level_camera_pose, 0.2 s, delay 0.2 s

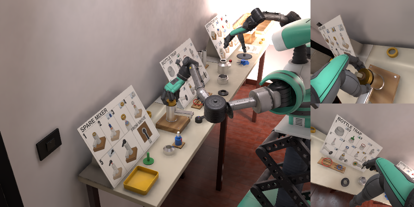R 411 748 1822, 0 100 0, -78 0 62, 96, tips 15 -12 123, 21 106 124, 4 106 125, -13 107 122, -28 104 102. L 51 928 1577, 1 100 1, 91 -1 42, 42, tips 16 -18 125, 24 -75 126, 6 -74 125, -11 -43 56, -22 -41 51. Camera 1071, -2 51 86, 100 3 0
R603687705500600500422500562096t500500500i500500500m500500500r500500500l500500500 L513732644501600501591499542042t500500500i500500500m500500500r500500500l500500500

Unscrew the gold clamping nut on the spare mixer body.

L513732644501600501549499587027t500485498i499507499m500507499l501501501
